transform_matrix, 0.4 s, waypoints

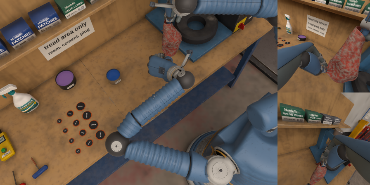R 687 12 1268, 19 10 -98, 65 -76 5, 0, tips 21 65 197, 37 79 199, 7 80 198, -22 81 194. L 631 90 1054, 45 -56 -70, -76 -65 4, 0, tips 25 -66 198, 38 -87 202, 8 -79 199, -22 -80 194. Camera 55 566 2170, 40 -19 -90, -60 -80 -9
right matrix: 0.739 0.645 0.194 0.687 0.639 -0.762 0.101 0.012 0.213 0.049 -0.976 1.268; gripper: 0.000; thumb: 0.021 0.065 0.197; index: 0.037 0.079 0.199; middle: 0.007 0.080 0.198; ring: -0.022 0.081 0.194
left matrix: 0.474 -0.758 0.448 0.631 -0.510 -0.651 -0.562 0.090 0.718 0.038 -0.695 1.054; gripper: 0.000; thumb: 0.025 -0.066 0.198; index: 0.038 -0.087 0.202; middle: 0.008 -0.079 0.199; ring: -0.022 -0.080 0.194

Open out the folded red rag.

right matrix: 0.741 0.641 0.202 0.689 0.634 -0.766 0.106 0.014 0.223 0.050 -0.974 1.276; thumb: 0.029 0.089 0.189; index: 0.036 0.066 0.194; middle: 0.008 0.075 0.197
left matrix: 0.525 -0.720 0.455 0.646 -0.442 -0.687 -0.577 0.070 0.728 0.102 -0.678 1.049; thumb: 0.029 -0.093 0.188; index: 0.036 -0.066 0.194; middle: 0.008 -0.075 0.197; ring: -0.022 -0.081 0.194
